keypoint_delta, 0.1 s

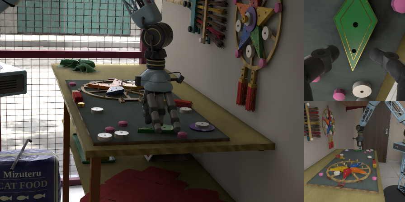R 28 468 1575, 0 100 0, 36 0 -93, 48, tips 0 -36 176, 30 125 157, 0 35 178, -30 122 159. Base. Camera 517, 1 25 97, 100 -5 0

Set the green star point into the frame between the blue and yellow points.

R500512500502500496498500504i500500500m500500500r500503497 B500500500
